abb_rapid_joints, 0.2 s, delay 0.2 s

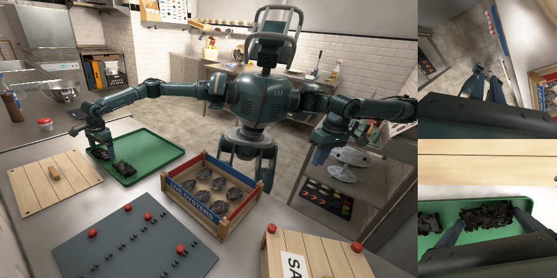R joints 66 85 -71 63 -89 84 -5, 365 -669 22, 1 0 -100, -31 -95 0, 110. L joints 111 54 -95 119 -73 94 -89, 379 203 166, 0 0 -100, 43 -90 0, 14. Torso joints 378. Base. Camera 974 -116 543, -85 -11 -51, -17 98 8
T_ROB_R: MoveAbsJ [66.0,85.0,-71.5,62.9,-89.2,83.7,-4.6], vmax, fine, tool0;
T_ROB_R: g_MoveTo 110.0;
T_ROB_L: MoveAbsJ [111.3,53.6,-94.9,118.9,-73.2,94.5,-88.8], vmax, fine, tool0;
T_ROB_L: g_MoveTo 13.7;
Set_torso [377.9];
Set_base [0.0,0.0,0.0];

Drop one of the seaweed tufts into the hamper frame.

T_ROB_R: MoveAbsJ [65.4,84.8,-71.7,62.6,-88.9,82.9,-4.7], vmax, fine, tool0;
T_ROB_R: g_MoveTo 104.0;
